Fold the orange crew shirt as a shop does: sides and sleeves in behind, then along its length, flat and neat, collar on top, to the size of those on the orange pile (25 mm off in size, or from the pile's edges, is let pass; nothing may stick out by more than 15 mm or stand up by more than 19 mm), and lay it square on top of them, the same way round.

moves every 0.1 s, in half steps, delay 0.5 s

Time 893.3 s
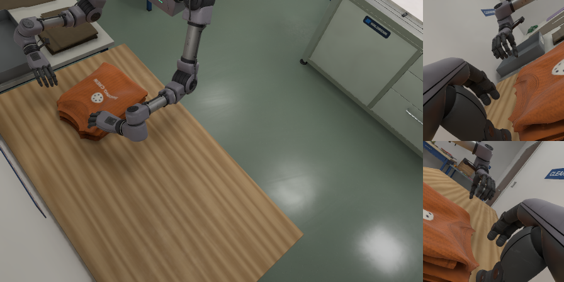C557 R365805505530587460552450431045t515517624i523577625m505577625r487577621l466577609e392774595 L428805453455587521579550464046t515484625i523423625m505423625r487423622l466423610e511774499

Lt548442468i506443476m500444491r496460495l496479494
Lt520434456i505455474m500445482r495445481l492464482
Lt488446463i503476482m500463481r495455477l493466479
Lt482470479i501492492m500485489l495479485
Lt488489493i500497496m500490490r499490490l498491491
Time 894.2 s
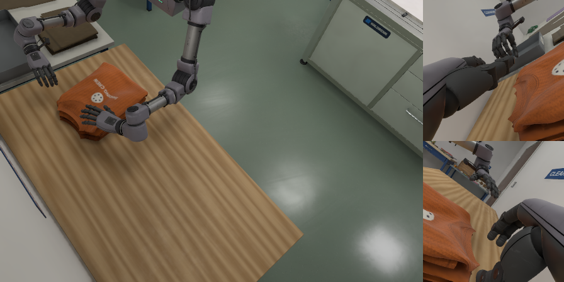C557 R365805505530586460552450431045t515517624i523577625m505577625r487577621l466577609e392774595 L428805453455587521579550464034t569408582i530360601m505358612r481365607l458388595e511774499

Rt548558468i506554478m500560488r496543494l496519495
Rt520566456i505542477m500558476r495556480l493534485
Rt488554462i502521485m500537478r496544477l493534480
Rt482530479i501509492m500516487l495521485
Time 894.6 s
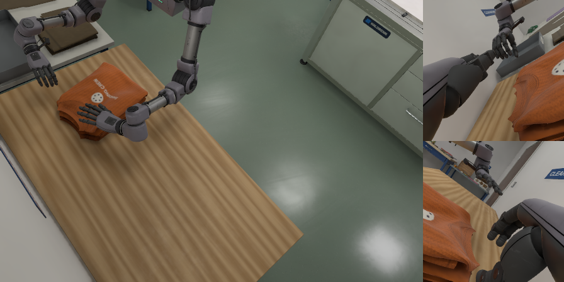C557 R365805505530586460552450431045t518518625i523579625m505578625r487577621l466577609e392774595 L428805453455587521579550464029t556396575i530357597m505347602r480355598l456378585e511774499

Rt490510493i501506494m500506494r499509492l498508492
Rt494503499r500504496l499503497
R502498500502500502500t497502499l499504496 L500498502498502498500
R506492500506496506500t493503500 L498492506496504494500
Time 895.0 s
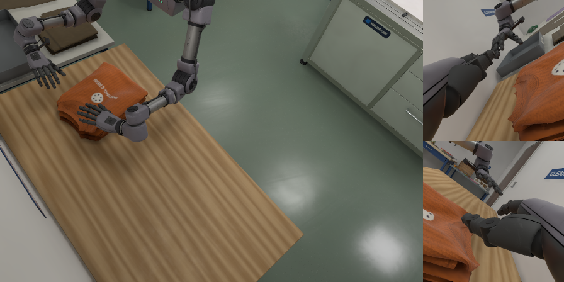C557 R365805505530586460552450431041t573584588i529636605m505643611r482629611l460605600e392774595 L428805453455587521579550464029t555396574i530357597m505347602r480355598l456378585e511774499

R508488498510494508500t498501500i500500499 L496488510494506490500
R510484498512494510500t497501500 L496484510492506486500
R512482500512494512500 L498482512492506484500
R514480502514492514500t502499500 L498482514492508482500
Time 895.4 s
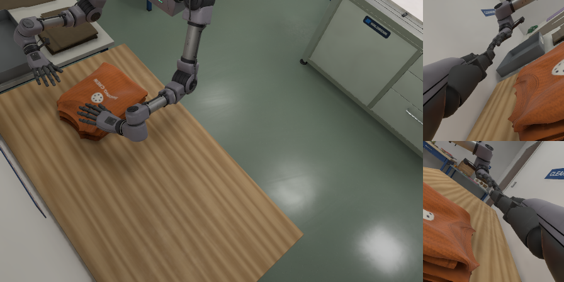C557 R365805505530587460552450431030t558603575i530643598m505653602r480644598l456620588e392774595 L428805453455587521579550464029t555396574i530357597m505347602r480355598l456378585e511774499

R514480500516492514500 L496480514490508482500
R514480498516492514500t502499500 L494478514490508482500
R514480500516492512500 L496480516490508482500
R514482500514492512500 L496482514492508484500
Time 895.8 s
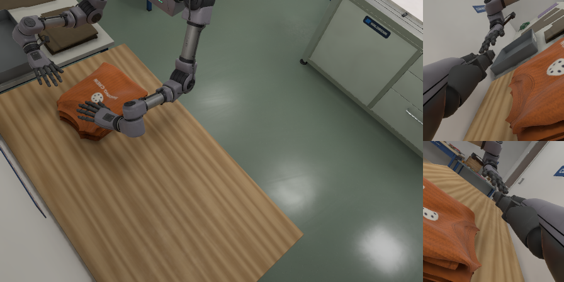C557 R366803505526591467557457430029t554605575i530643597m505654602r480644598l456622586e394775593 L428803455462591519580543459029t555396574i530357597m505347602r480355598l456378585e508774500

R512484500512492512500 L496486512492508486500
R510486500512494510500 L498486510494506486500
R506490500508496506500 L498490508496504490500
hold
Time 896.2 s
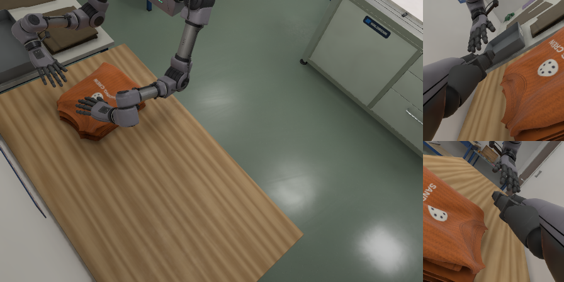C557 R369799506517596480566474429030t555604574i530643596m505654602r480644598l456622586e398774585 L427798458477596513583527450029t555396574i530357597m505347602r480355598l456378585e499774503

hold
hold
hold
R508500512 L508500510
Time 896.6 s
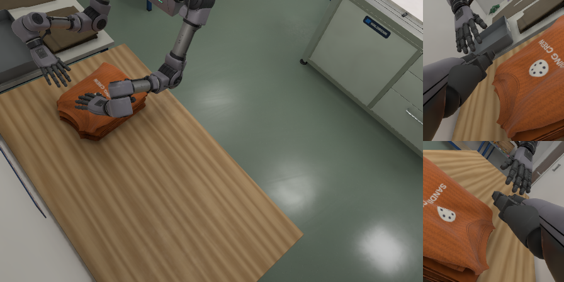C557 R371796506511599489570484431030t555604574i530643596m505654602r480644598l456622586e401774580 L427796460486599509582516446029t555396574i530357597m505347602r480355598l456378585e494774505

R518500524 L518500522
R528502534 L528502534
R528500534 L528500536
R524500530 L524500530
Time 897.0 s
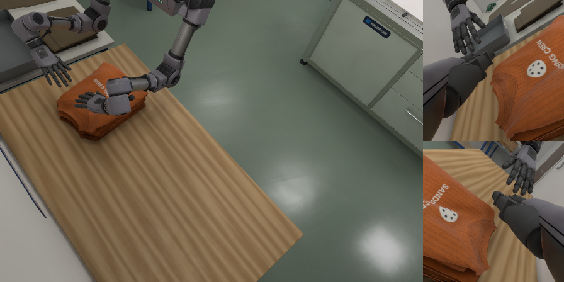C557 R371795506510599490571486431030t555604574i530643596m505654602r480644598l456622586e402774579 L427795461488599508582514445029t555396574i530357597m505347602r480355598l456378585e492774505

R520500526 L520500526
R514500516 L512500516
hold
R498500498
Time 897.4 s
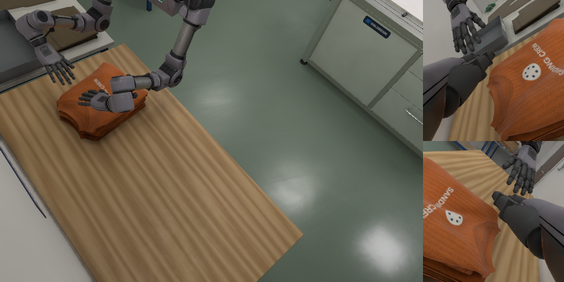C557 R376795511510599490571486431030t555604574i530643596m505654602r480644598l456622586e406777584 L432795466488599508582514445029t555396574i530357597m505347602r480355598l456378585e497777510

hold
hold
hold
B496500500
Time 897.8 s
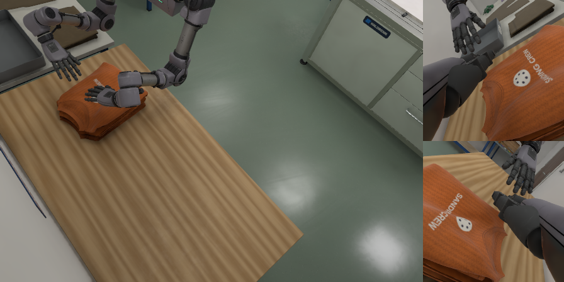C557 R380795516510599490571486431030t555604574i530643596m505654602r480644598l456622586e408779588 L435795471488599508582514445029t555396574i530357597m505347602r480355598l456378585e500779513

B484500500
B468500500
B455500500
L506504506 B448500500
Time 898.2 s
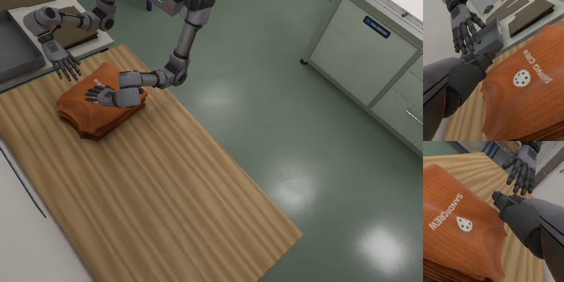C557 R379795516510599490571486431030t555604574i530643596m505654602r480644598l456622586e408779588 L435795471488599508582514445029t555396574i530357597m505347602r480355598l456378585e500779513

B450500500
B459500500
B473500500
B489500500
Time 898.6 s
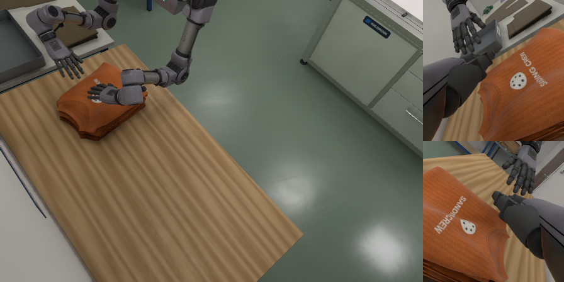C557 R385795522510599490571486431030t555604574i530643596m505654602r480644598l456622586e415779597 L440795477488599508582514445029t555396574i530357597m505347602r480355598l456378585e507779522

hold
hold
hold
hold
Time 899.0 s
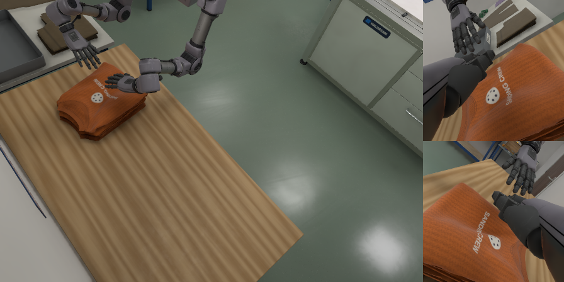C557 R398795539510599490571486431030t555604574i530643596m505654602r480644598l456622586e427779611 L454796494488599508582514445029t555396574i530357597m505347602r480355598l456378585e519779536

hold
hold
B498500500
B489500500
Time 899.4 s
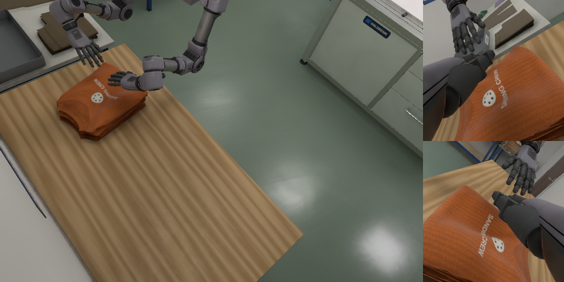C557 R398795539510599490571486431030t555604574i530643596m505654602r480644598l456622586e427779611 L454795494488599508582514445029t555396574i530357597m505347602r480355598l456378585e519779536

B476500500
B468500500
B471500500
B484500500
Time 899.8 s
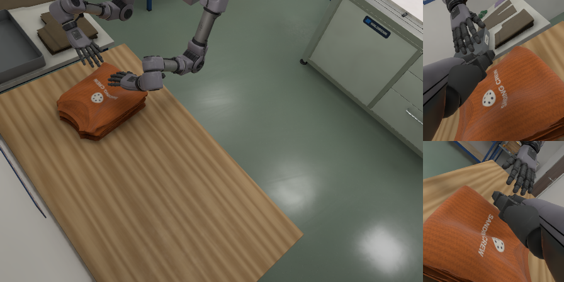C557 R398795539510599490571486431030t555604574i530643596m505654602r480644598l456622586e427779611 L454795494488599508582514445029t555396574i530357597m505347602r480355598l456378585e519779536

hold
hold
hold
hold
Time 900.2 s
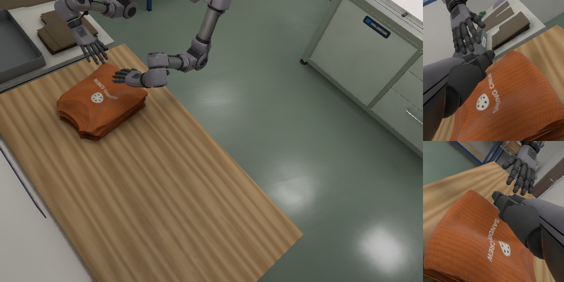C557 R405795548510599490571486431030t555604574i530643596m505654602r480644598l456622586e434779620 L461796502489599508582514445029t555396574i530357597m505347602r480355598l456378585e527779545

hold
hold
hold
hold
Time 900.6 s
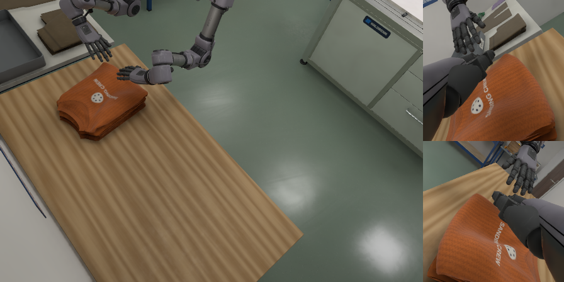C557 R406795549510599490571486431030t555604574i530643596m505654602r480644598l456622586e435779621 L462795503488599508582514445029t555396574i530357597m505347602r480355598l456378585e527779546

R502512504498502498500 L504512504502498504500
R506524508494504496500 L506524508504496506500
R510534514492506494500 L510534514504494508500
R510538516492506492500 L510538514506494510500
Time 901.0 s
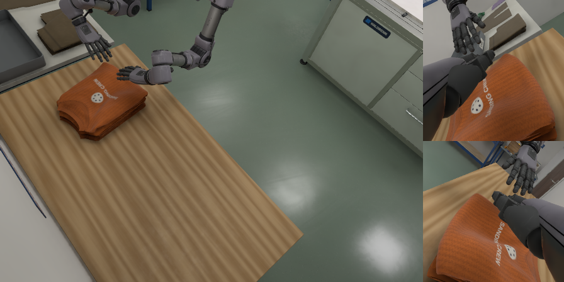C557 R406795549510599490571486431030t555604574i530643596m505654602r480644598l456622586e435779621 L462795503488599508582514445029t555396574i530357597m505347602r480355598l456378585e527779546

R510542518490506490500 L512542516506494512500
R510544518490508490500 L514544516506492512500
R512546518490508492500 L514546518506492512500
R512548518488508492500 L514548516506492512500
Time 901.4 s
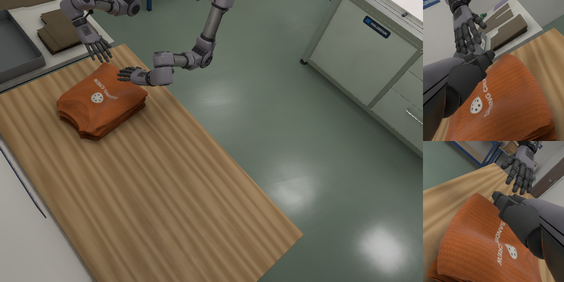C557 R407798549511599488570483430030t555604574i530643596m505654602r480644598l456622586e435779624 L463798504486599509583517446029t555396574i530357597m505347602r480355598l456378585e530779547

R512548518488508490500 L512548516506492514500
R510548518488508490500 L512548518508492514500
R510544516490508492500 L512544516506494512500
R510540514492506492500 L510538512504494510500
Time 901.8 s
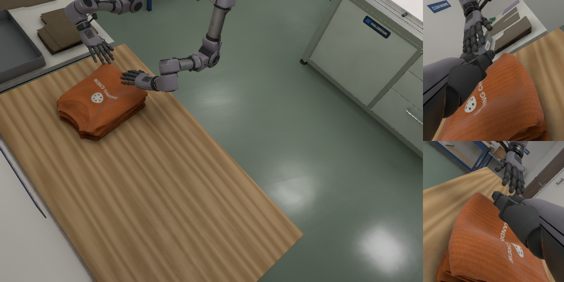C557 R410808553518596480564473428030t555604574i530643596m505654602r480644598l456622586e438782637 L465808508476596513584527452029t555396574i530357597m505347602r480355598l456378585e542782553

R508534512492506494500 L508534512504494508500
R506528510494504496500 L506528510504496508500
R504524506496502498500 L504524506
R504518498 L500518502
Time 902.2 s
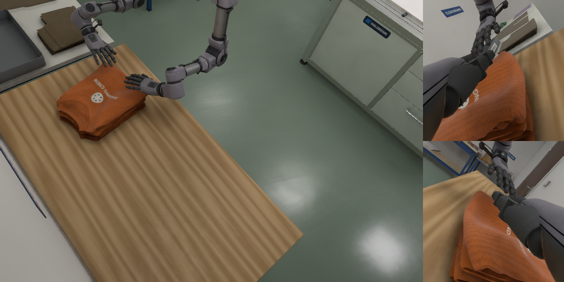C557 R412818557523593470557462427030t555604574i530643596m505654602r480644598l456622586e439782647 L468818512466593517583538459029t555396574i530357597m505347602r480355598l456378585e550783557

R504518496 L496518502
R504522496 L498522502
R504526498 L498526502
R504526496 L498528502
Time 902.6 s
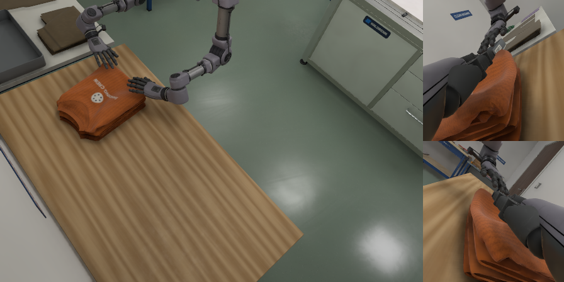C557 R414825559526590465553456427030t555604574i530643596m505654602r480644598l456622586e440782651 L469825515460590518582544463029t555396574i530357597m505347602r480355598l456378585e554783558

R504528496 L498528502500498500500
R506528496 L498528502
R506526496 L498526502500500500500
R504524496 L498524502
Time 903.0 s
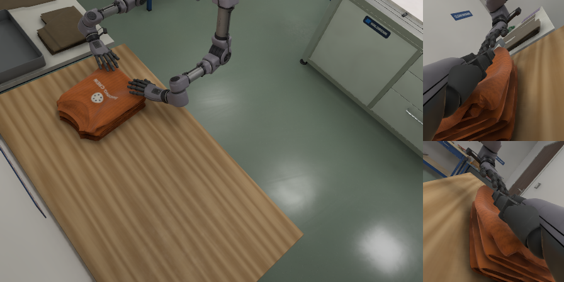C557 R415830558525590464553456427030t555604574i530643596m505654602r480644598l456622586e441783649 L469830515460590518582544463029t555396574i530357597m505347602r480355598l456378585e552783559

R502522498 L498522502
R502518498 L498516502
R502512500l500499500 L500510500l500501500
Ri500500501r500498502l500499500 Ll500501500
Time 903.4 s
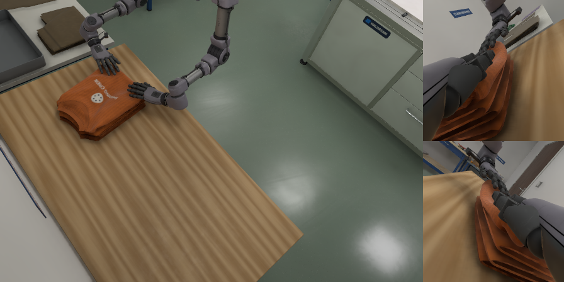C557 R416836557526590464553456427030t555604574i530643596m505654602r480645597l456622585e442783646 L468836516460590518582544464029t555396574i530357597m505347602r480355598l456378585e550783559

Rm500499501r500498503l500499500 Ll500501500
Rl500499500 Ll500501500
Rr500497504l500499499 Ll500501499
Rl500499499 Ll500501499
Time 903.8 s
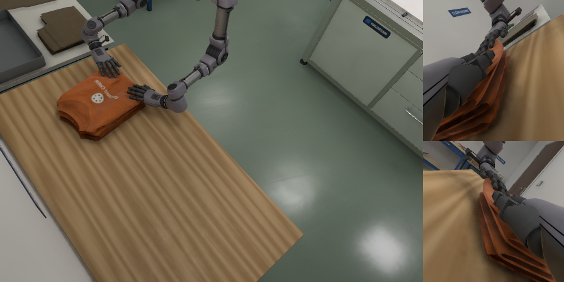C557 R416839557525589463553455428030t555604574i530643596m505654601r480646596l455623584e442783645 L468840516459590518582544464029t555396574i530357597m505347602r480355598l455377584e549783559

Ri500500499l500499498 Ll500500498
Rl500500497 Ll500499496
Ri500499500r500497503l500501495 Ll500498495
Rl500501497 Ll499497493
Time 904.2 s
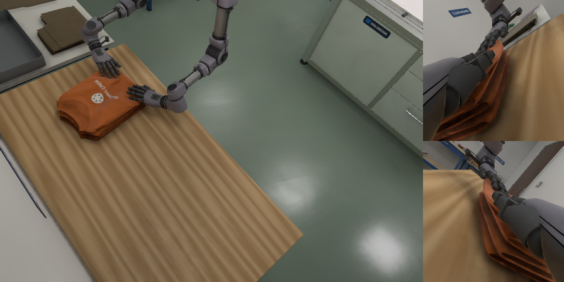C557 R416839556525589462553455428030t555604574i530644597m505654602r480646596l456622586e442783645 L467840516459590518582545463029t555396574i530357597m505347602r480355597l456378586e549783558

R502504502i500500501r500497504 Ll500498496
hold
Rr500496505l500500502 Ll500500501
Rl500499503 Ll500501502
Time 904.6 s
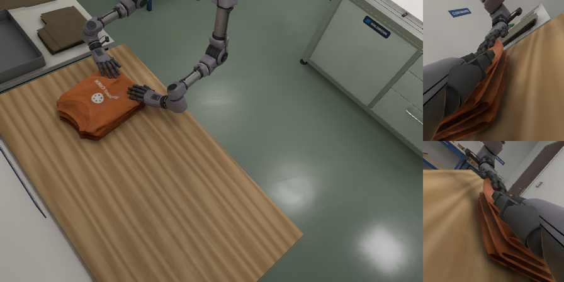C557 R416840557525589463553455428030t555604574i530643596m505653602r480645597l455623582e442783645 L468840516459590518582544463029t555396574i530357597m505347602r480355597l455377583e549783558

Ll500501503
Rl500498503 Ll501503505
Ri500499500r500497503l501498504
hold
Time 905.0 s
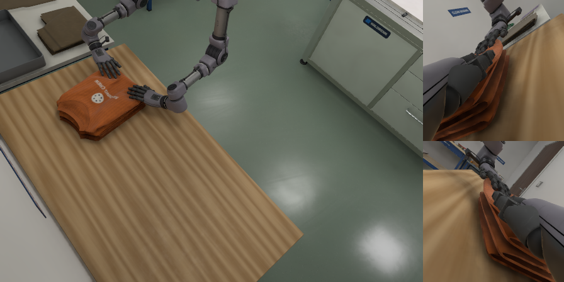C557 R417840557525589463553455428030t555604574i530644597m505653602r480646597l455624580e442783645 L468840516460590518582544464029t555396574i530357597m505347602r480355597l455375579e549783558

Rr500496503l501497504 Ll500502502
Ll500502503
Rl501498503
hold
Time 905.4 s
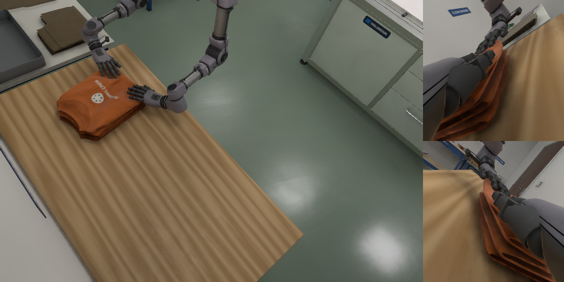C557 R417840557525589463553455428030t555604574i530643597m505653602r480645597l455624583e442783645 L468840516460590518582544464029t555396574i530357597m505347602r480355597l455376583e549783558

L500502502l501502503
hold
hold
Rr500497504
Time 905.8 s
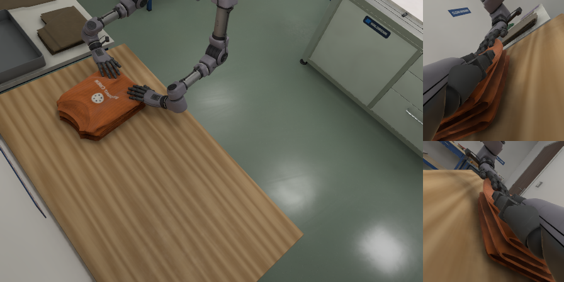C557 R416839556525589463553455428029t555604574i530643597m505653602r480645597l456622585e442783645 L468840516460590518582544463029t555396574i530357597m505347602r480355597l455377584e549783558

hold
R502508502 L502504500l501502502
R502510502 L502506500
R502512502r500496505 L500508500
R502512504 L500510502l501503503
R502512502l501498502
hold
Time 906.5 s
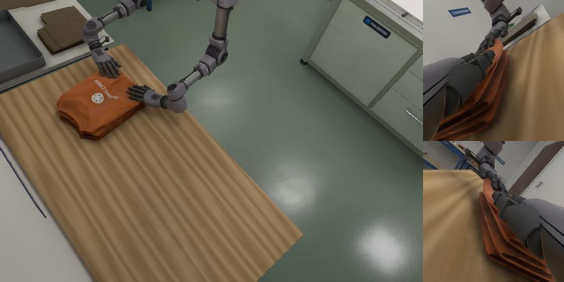C557 R416840556525589462553455428029t555604574i530643597m505653602r480645597l456622585e442783645 L468840516459590518582544464029t555396574i530357597m505347602r480355597l456377585e549783558

Ri500500501r501494506l501496503 Ll501504505
hold
R502500504r501494506 L502498502m500499499
R502490504l501496504 L502486502r500501501l501504505
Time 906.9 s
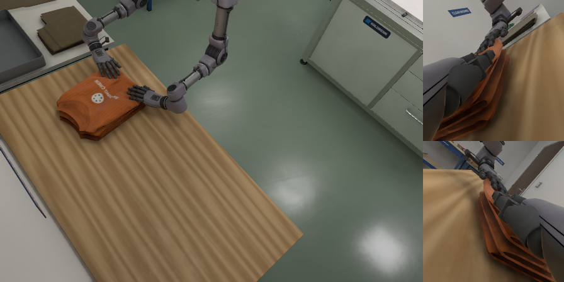C557 R416840556525589462553454428030t555604574i530643596m505654602r480646596l455623584e442783645 L467841516459589518582545463029t555396574i530357597m505347602r480355597l455377584e548783558

R502480504l501496505 L502474502
R502470502l501496504 L502466502
R502464502 L500464500m500501501
R500460500r500500501l500500501 L500462500r500499499l500498498
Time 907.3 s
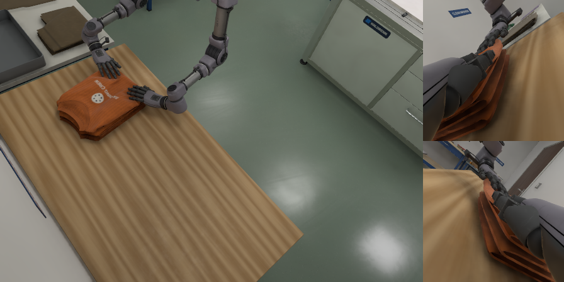C557 R416840556525589461553454429030t555604574i530644597m505654602r480645597l456622584e442783645 L467841515459589517581545463029t555396574i530357597m505347602r480355597l456377584e549783558

R500464500r500503497l499502498 L500464500l499497497
R500472500r500504496l499503498 L498470500
R490480490500502498500l499503497 L490480490500498500500l500499498
R478490476500504498500r500502498 L480490474500496500500
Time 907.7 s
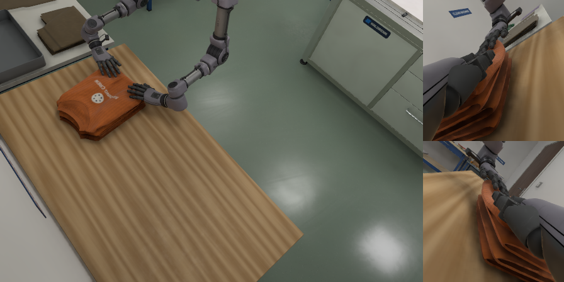C557 R417835557525590463553455428029t555604574i530643597m505653602r480640602l457618589e443783647 L468835516460590518582544464030t555396574i530357597m505346601r480356598l456381589e550783559

R466494462500508500500 L467494458500492500500
R459494456500510500500l500501499 L463496452500492500500l500501501
R461496458500508500500 L465496456500492500500l500501501
R466496464500506502500 L470496460500492500500l499498497
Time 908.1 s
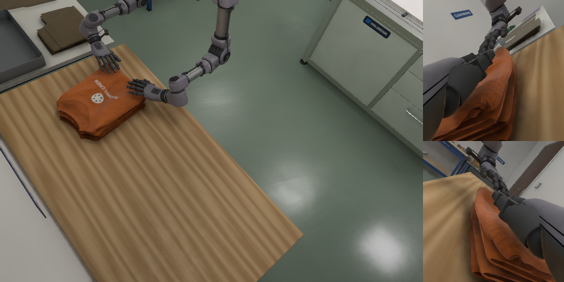C557 R417828557525590464553456427029t555604574i530643597m505653602r480643600l456619588e443783648 L468828516460590518582544464029t555396574i530357597m505347602r480355597l456378586e552783560

R478504476500506502500 L480504474
R492514490 L492514490l499496495
R502524498500500500500 L500524502
R504528498 L500528504
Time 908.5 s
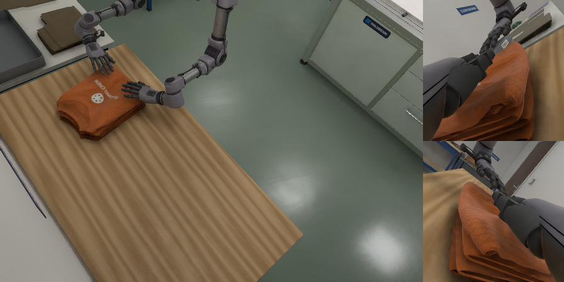C557 R409826549524590463548456424029t555604574i530643597m505653602r480645598l456622585e438782640 L461827507459590516584544468029t555396574i530357597m505347602r480355597l456381589e544782553

R504530496 L498530502
R504532498 L498532502
R504532498 L498532502
R504530498 L498530502
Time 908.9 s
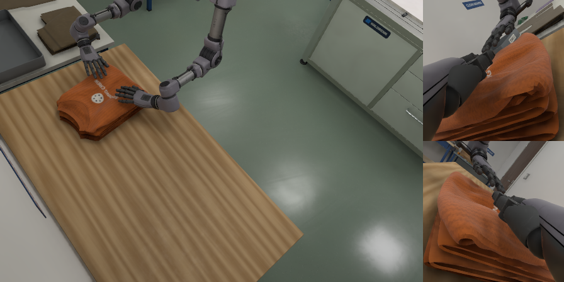C557 R405828544522590462546456423029t555604574i530643597m505653602r480645598l456622585e436782636 L457828502459590515585544470029t555396574i530357597m505347602r480355597l456381589e541782550

R502526496 L498526500
R502524498 L498524502
R502518500 L500518502r500501501l500500499
Ll500500499
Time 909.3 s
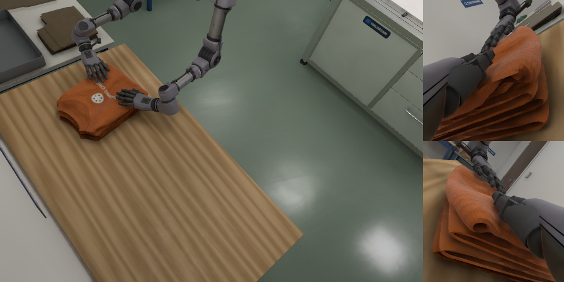C557 R406835544523590462546456423029t555604574i530643597m505653602r480645598l456622585e436781633 L457835503459590515585544471029t555396574i530357597m505347602r480355597l456380588e539781550

Ll500500498
Ll500500498
Ri500498502 Ll499497494
Rr500499501l500499501 Lr500501501l500499496
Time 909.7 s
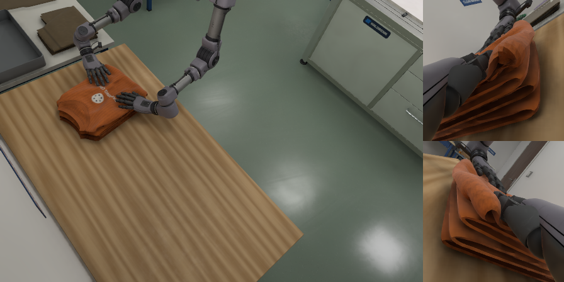C557 R406840543523589461546455423030t555604574i530644596m505654602r480645597l456622585e435781632 L456840503458590515585544470029t555396574i530357597m505347602r480355597l456379587e537781549

Rt501500500 Lt501500500l500498495
Ri500498502 Ll499497493
Lr500501502l499497495
Ri500497502r500499501 Lt502501500i500500501l499496494
Lt501501500r500502502l500500501
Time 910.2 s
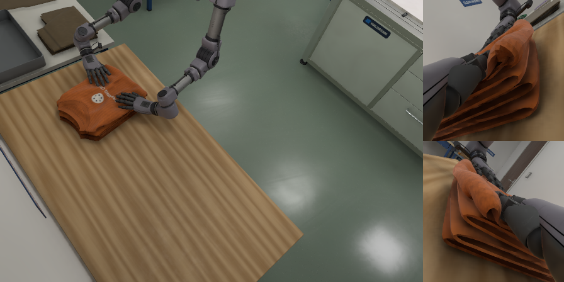C557 R406840543523589461546454424030t555604574i530644596m505654601r480645597l456622585e435781632 L456840503458589515584545470029t555396574i530357596m505347602r480355597l456378586e537781549

Ri500498503 Lr500502502l500501504
Ri500497504m500499501r500499501 Ll501502505
Ri500498503 Lt501500500r500502502l501503504
Ll501503504
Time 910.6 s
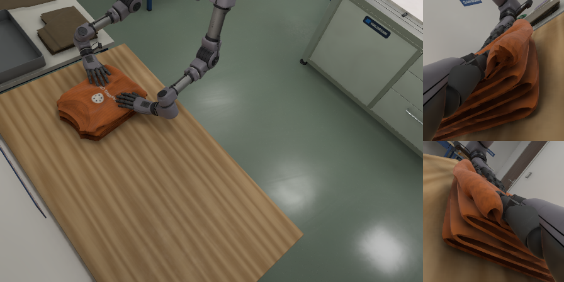C557 R406840543523589461546454424030t556604574i530644596m505654601r480645597l456622585e435781632 L456840503458589515584545471029t556396574i530357596m505347602r480354596l455375579e537781549

Ll501503503
Rt499500500i500498503r500499501 Ll501502503
Li500501501
Ll500501502
